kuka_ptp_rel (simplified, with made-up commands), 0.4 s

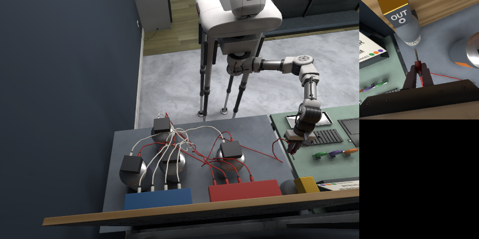R joints -65 106 86 91 -101 -74 -19, 829 147 1053, 34 -7 -94, -15 -99 1, 15. Torso joints 645. Base. Camera 1117 -375 1910, -54 -3 -84, 8 99 -9

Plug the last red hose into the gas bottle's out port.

PTP_REL {A1 9.60, A2 -1.06, A3 3.93, A4 -13.90, A5 1.24, A6 -1.78, A7 -1.32}
GRIP(0.0)
